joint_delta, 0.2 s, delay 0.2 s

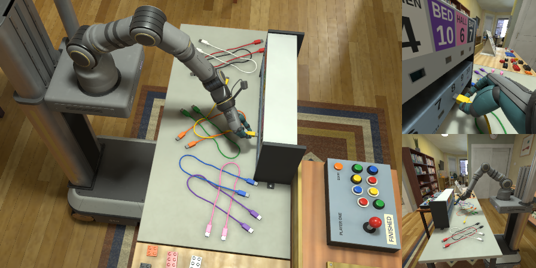R joints 13 49 14 104 68 -46 16, 576 -103 90, 66 1 -76, 2 -100 0, 4, tips 12 28 104, 13 52 105, 5 37 55. Torso joints 582. Base. Camera 496 -831 1262, -6 51 -86, 99 12 0

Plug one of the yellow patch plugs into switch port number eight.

R485523508453572466467497t505531484i507470483m500500499 B500500500
